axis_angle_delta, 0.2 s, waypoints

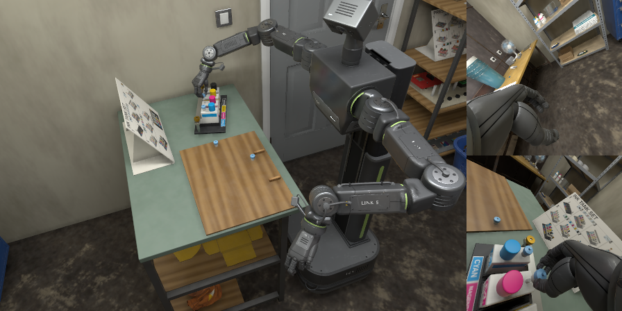R 482 -542 149, 0 1 -100, 87 50 1, 14, tips 12 24 104, 20 50 105, 4 51 106, -9 36 47, -18 35 43. L 472 486 231, 0 0 -100, -82 -57 0, 39, tips 13 -13 105, 20 -65 106, 6 -65 105, -9 -34 56, -18 -33 50. Base. Camera 733 930 1127, -18 -70 -69, -95 31 -7

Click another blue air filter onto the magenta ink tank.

right position: 0.0 -0.2 -0.6; rotation: -0.97 -0.15 -0.19 0.4; gripper: 0.0; thumb: 0.1 1.9 -0.7; index: -0.2 -1.0 -0.4; middle: 0.1 -1.1 -0.5; ring: 0.0 0.0 0.0; little: 0.1 -0.1 0.1
left position: 0.0 0.0 0.0; gripper: 3.9; thumb: 0.0 0.0 0.0; index: 0.0 0.0 0.0; middle: 0.0 -0.1 0.0; ring: 0.0 0.0 0.0; little: 0.0 0.0 -0.1
base: 0.0 0.0 0.0
